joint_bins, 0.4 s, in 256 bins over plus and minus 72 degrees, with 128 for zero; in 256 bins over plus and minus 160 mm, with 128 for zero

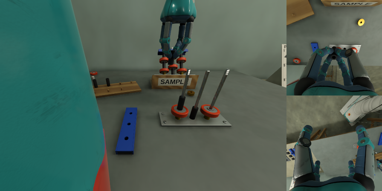R joints 123 57 -89 87 125 -98 -35, 447 -184 368, 0 0 -100, 0 100 0, 126, tips 0 -73 123, 72 0 123, 0 72 123, -72 0 123. L joints 112 82 -105 126 -71 74 72, 361 294 182, -1 1 -100, 98 22 -1, 9, tips 0 11 123, 12 0 123, 0 -12 123, -11 0 123. Torso joints 447. Base. Head 58 30. Camera 125 77 215, 46 74 -50, 85 -53 0

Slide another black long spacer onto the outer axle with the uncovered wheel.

128 128 128 128 128 128 128 255 128 128 128 128 128 128 128 128 128 128 128 128 132 97 136 109 138 128 141 0 128 128 128 128 128 128 128 128 128 128 128 128 129 128 128 128 128 128
